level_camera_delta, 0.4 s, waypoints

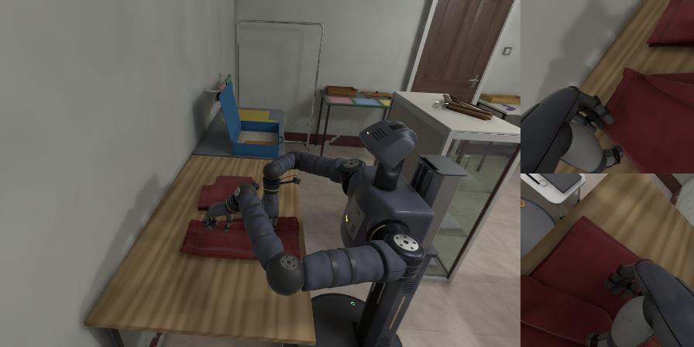R 82 761 929, 1 96 29, -4 29 -96, 68, tips 15 6 124, 21 88 125, 4 88 125, -12 89 121, -28 90 109. L -122 700 813, -6 100 -1, 88 5 -47, 32, tips 15 -24 124, 21 -70 125, 4 -70 125, -12 -71 121, -27 -72 109. Base. Camera 1607, 2 50 87, 100 -4 0

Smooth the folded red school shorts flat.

R500506500502500501499t500500500i500500499l500500500 L521500476501495494499t500501500i500500500m500499500l500500500 B500500500
